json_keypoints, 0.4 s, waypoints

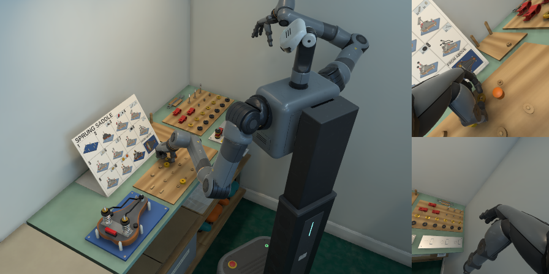R 551 -254 501, 0 0 -100, 100 0 0, 96, tips 17 -13 122, 29 106 123, 6 107 125, -18 107 121. L 506 306 13, 0 -1 -100, -94 -33 0, 9, tips 17 -27 108, 25 -62 109, 6 -44 75, -13 -40 66. Base. Camera -789 953 1287, 65 -44 -62, -54 -84 3
{"right": {"points": [550.7, -253.7, 620.6, 492.6, -253.6, 500.6, 608.6, -253.7, 500.5], "thumb": [16.8, -12.7, 121.9], "index": [29.1, 106.0, 123.5], "middle": [5.6, 107.0, 124.6], "ring": [-18.0, 106.8, 121.1]}, "left": {"points": [505.8, 307.5, 133.2, 492.2, 301.4, 13.3, 519.4, 310.9, 13.2], "thumb": [17.0, -27.3, 108.1], "index": [25.3, -61.6, 109.3], "middle": [5.6, -43.6, 74.5], "ring": [-13.1, -40.3, 66.4]}, "base": [0.0, 0.0, 0.000]}

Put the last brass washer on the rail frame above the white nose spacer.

{"right": {"points": [550.6, -253.5, 620.7, 492.6, -253.4, 500.7, 608.6, -253.5, 500.6]}, "left": {"points": [505.8, 307.5, 133.3, 494.2, 302.1, 13.3, 517.4, 310.2, 13.2], "thumb": [17.0, -29.9, 107.2], "index": [25.1, -57.6, 107.7], "middle": [5.6, -44.0, 74.3], "ring": [-13.2, -40.3, 66.5]}, "base": [0.0, 0.1, 0.000]}
